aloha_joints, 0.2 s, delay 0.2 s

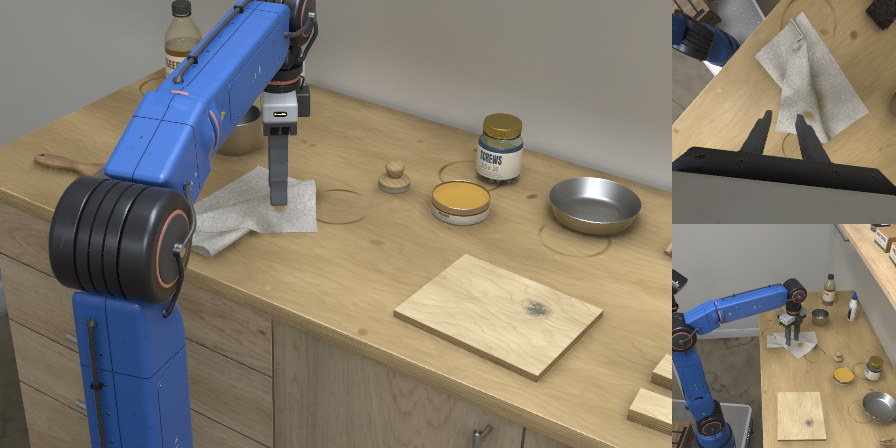R joints -27 -7 93 0 94 68, 677 139 73, -1 0 -100, 65 76 -1, 44. Camera -310 -912 895, 62 58 -52, 69 -72 2
[-0.471, -0.121, 1.631, 0.008, 1.640, 1.183, 0.35]

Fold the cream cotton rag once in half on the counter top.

[-0.391, -0.094, 1.634, -0.001, 1.613, 1.144, 0.35]
